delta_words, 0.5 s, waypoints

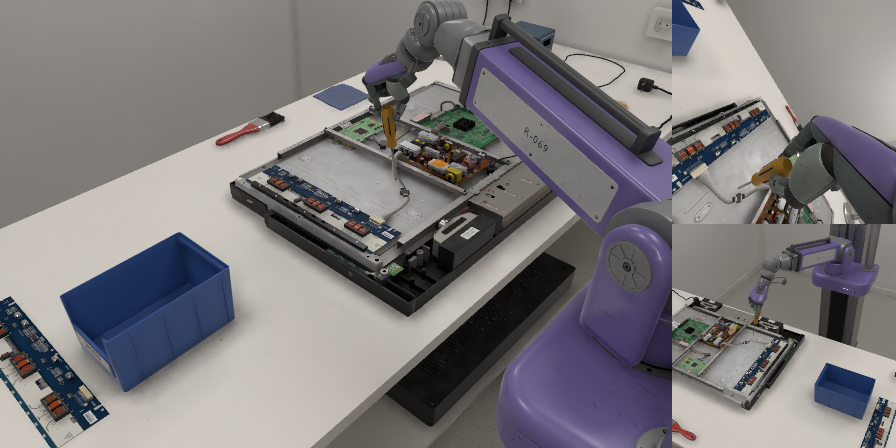R 86 513 1041, 15 97 21, -82 0 57, 2, tips 15 30 122, 16 62 122, 7 32 70, -8 29 64, -17 31 57. Camera 1596, -1 59 80, 100 2 0

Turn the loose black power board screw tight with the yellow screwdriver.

R right 108 up 10 away 58 tipnear 9 ccw 8 tipleft 5 close 2t506532485i506468487m500500500r500500499l501500500
